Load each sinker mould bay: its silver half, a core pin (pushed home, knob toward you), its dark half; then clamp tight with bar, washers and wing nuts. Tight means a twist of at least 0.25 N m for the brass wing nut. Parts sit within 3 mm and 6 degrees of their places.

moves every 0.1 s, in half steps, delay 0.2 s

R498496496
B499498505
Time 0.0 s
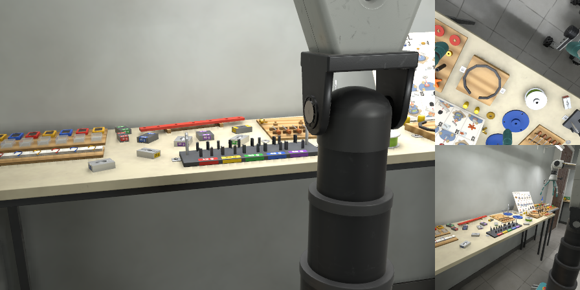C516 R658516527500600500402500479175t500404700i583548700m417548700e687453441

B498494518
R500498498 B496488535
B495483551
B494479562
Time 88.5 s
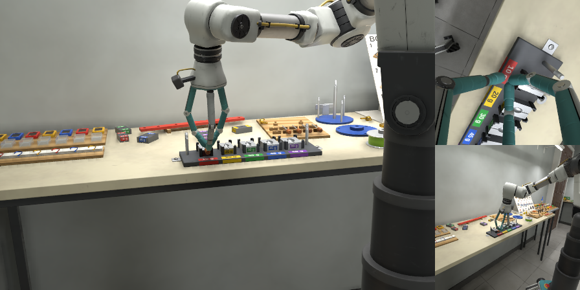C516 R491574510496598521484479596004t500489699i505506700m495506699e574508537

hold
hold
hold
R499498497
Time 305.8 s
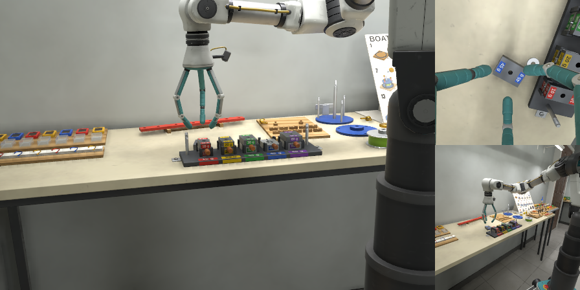C516 R485569551500600500493500400052t500467700i528516700m472516700e577502552

R500532497498502501500
R500548497
R500554497
R500554497
R500548497
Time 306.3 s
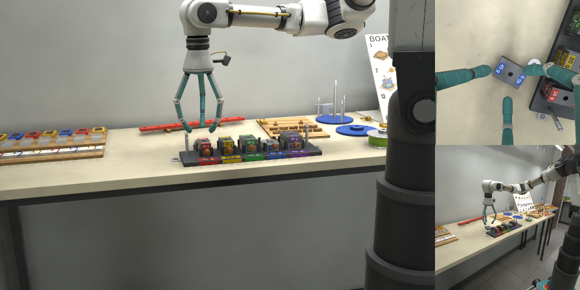C516 R485574551500600500492500400052t500467700i528516700m472516700e577504551

R502534499
hold
hold
R500500497
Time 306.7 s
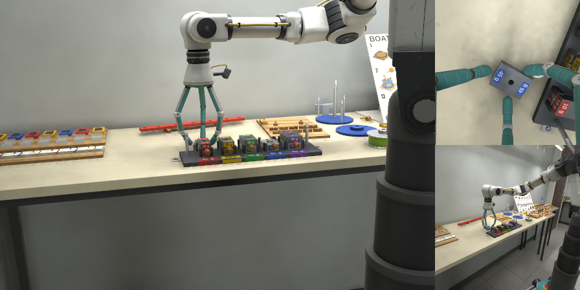C516 R485582551500600499492499400052t500467700i528516700m472516700e577506550

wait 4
R500496500
hold
hold
hold
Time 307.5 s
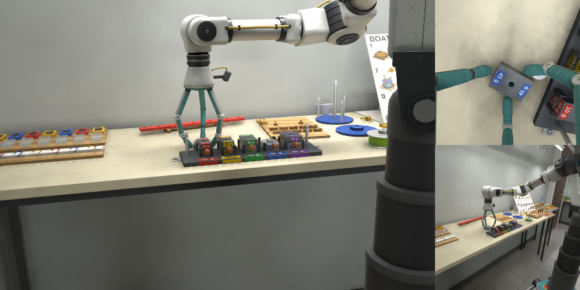C516 R485582551500600500492500400052t500467700i528516700m472516700e577506550

hold
Rt500506500i494497500m505497500
hold
Rt500506500i494497500m505497500
Rt500506499i499499499m501499499
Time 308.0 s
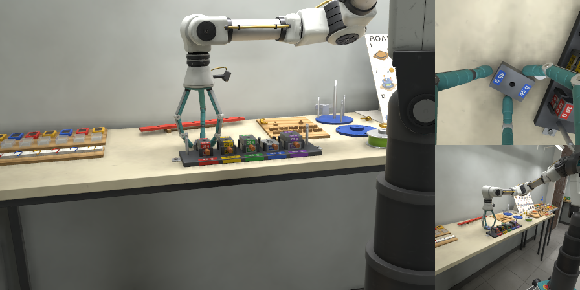C516 R484582551500600500492500400044t500472700i525514700m475514700e577506550

Rt500501500
Rt500505499i491495498m508496498
Rt500508498i484492496m515492496
Rt500513496i481490494m518490495
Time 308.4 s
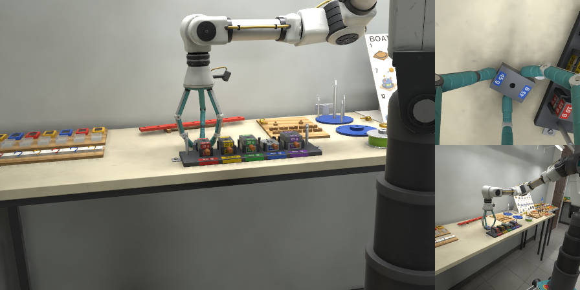C516 R484582551500600500492500400039t500476699i523513700m476513699e577506550

Rm518491495
Rt500510497
Rt500508498m519493495
Ri482493495
hold
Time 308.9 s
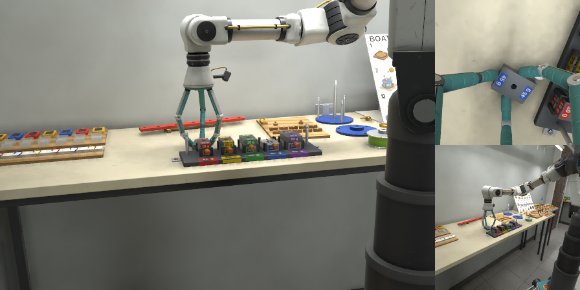C516 R484582551500600500492500400035t500479698i522511699m477511699e577506550

hold
R500470497i481493494m519494494
R505442496
R521414490500496500500
R547404481500492500500t500507498i481494495
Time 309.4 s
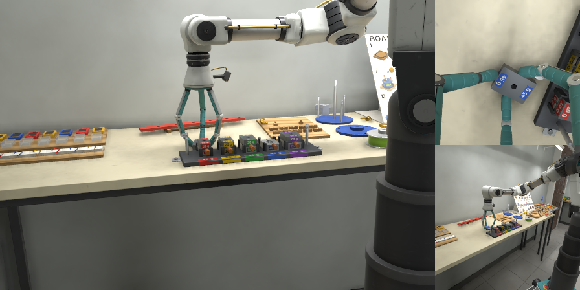C516 R484581551500600500492500400035t500479698i523511699m477511699e577505551

R590424467500484500500
R628452456500478500500
R656478445499472498500i480494494m519495494
R666490442499470498500
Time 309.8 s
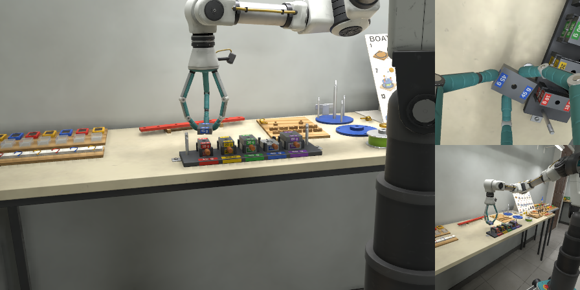C516 R492569549499600500496500400035t500480698i523511699m477512699e587498555

R661496441499472498500
R646504446499474498500
R607520459499482498500
R566536472497488500500
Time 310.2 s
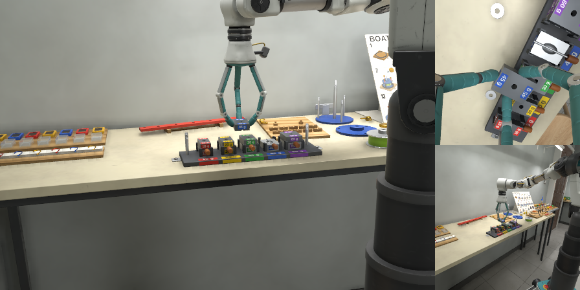C516 R517567541499600500511500401035t500480698i522512699m477512699e609481558

R530534485t500505499i480495494m520495495
R510522494
hold
hold
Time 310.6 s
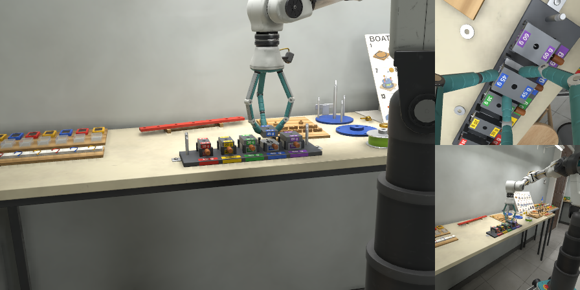C516 R527572537499600499518499402035t500480698i522512699m477512699e614474558

Rm520495494
hold
R500498497499500498500t500504499i479495494
R503500500496500498500
R503504500492500497500
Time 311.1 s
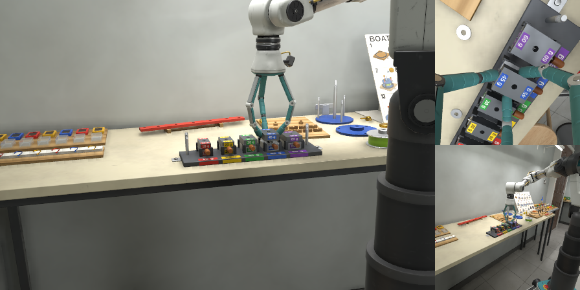C516 R528573537499600499518499402035t500480698i522512699m477512699e614475558

R504506502m521495494
R501506502
R502506499
R500506497
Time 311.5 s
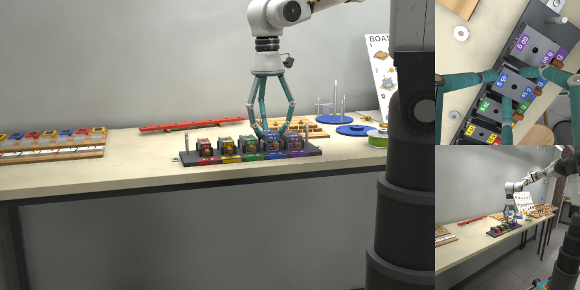C516 R528574537501600495518495402035t500480698i522512699m477512699e613475558

R500508497t500503500
R500508497
Ri479496494
hold
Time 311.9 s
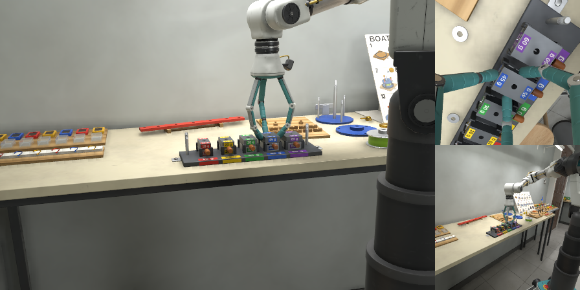C516 R528575537501600495518495402035t500479699i522512699m477512699e613476558

Rm521496494
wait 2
Rt500501499i489498497m511498497
R500498497t500499500i499500500m500499500
R500496497i501500500m499500500
R500492497t500498500i501501500m499501500
R500486497t500498500i501501500m499502500
R502478499t500497500i502502500m498502500
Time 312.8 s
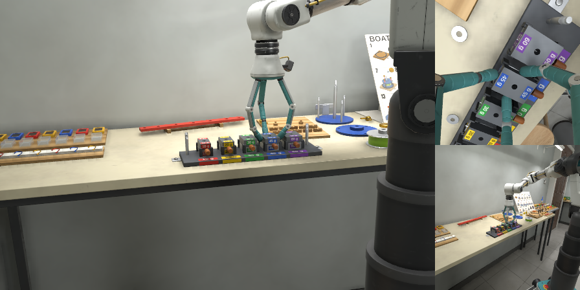C516 R528576537501600495518495402039t500478699i524513700m475513699e613476558

R502468499t500497500i503502500m497502500
R498460501m498501500
R486458515500498500500t500496501i500501500m501500500
R470462536500496500500t500496501i499500500
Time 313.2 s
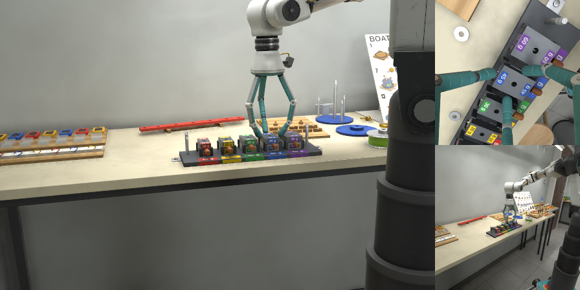C516 R528571537501600495518495402047t500474699i528515700m472515699e614474558

R442472574503494500500
R418484604503492500500
R399492628503492500500
R392496638503490500500
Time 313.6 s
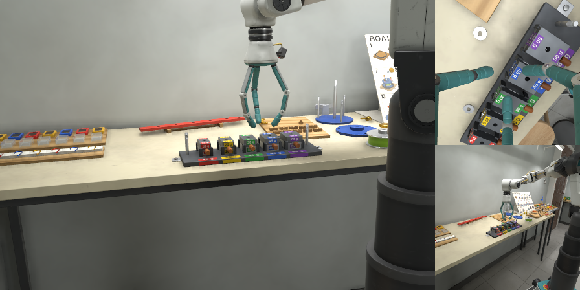C516 R521567546501600496521496402047t500471700i527515700m474515699e610477559

R388498643503490500500
R388500643504488502500
R387502645504488502500
R387504645507488502500
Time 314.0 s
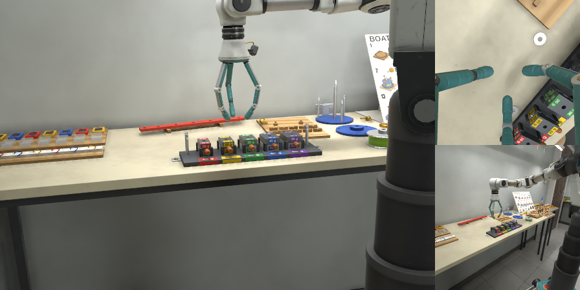C516 R502567571501600496526496404047t500471700i527515700m474515699e594491557

R390506642507490502500
R395508635507490502500
R409508618506492500500
R426506595506492500500
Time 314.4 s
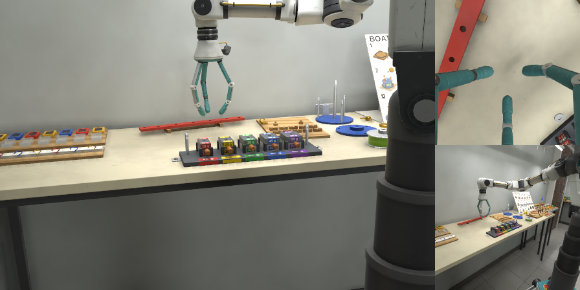C516 R487569591500600497531497405047t500471700i527515700m474515699e571496554

R454502560
hold
hold
hold
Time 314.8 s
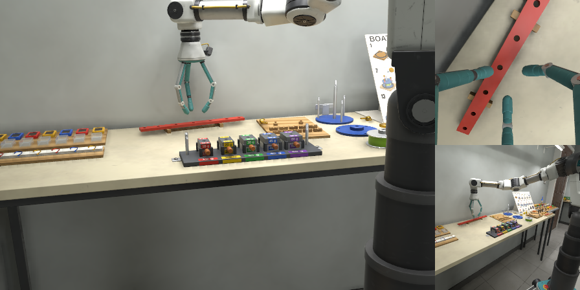C516 R477570603501600498534498406047t500471700i527515700m474515699e552494550

hold
hold
R502520499t500497500i502501500m498501500
R503544500t500494500i504503500m495503500
R503564500
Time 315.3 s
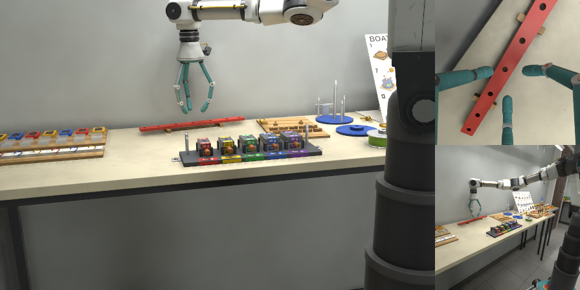C516 R477570604500600499535499406048t500470700i527515700m474515699e552494550

R502564499
R503546497
R502524496
hold
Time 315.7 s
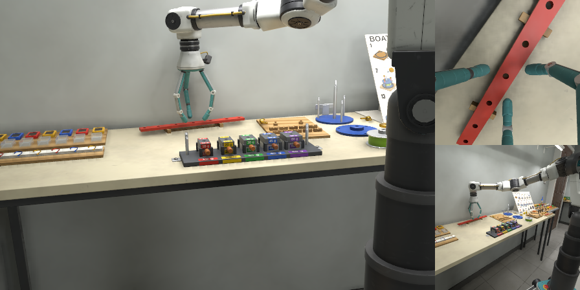C516 R477580604501600499535499406058t500465700i530518700m469518699e549496547

hold
hold
hold
hold
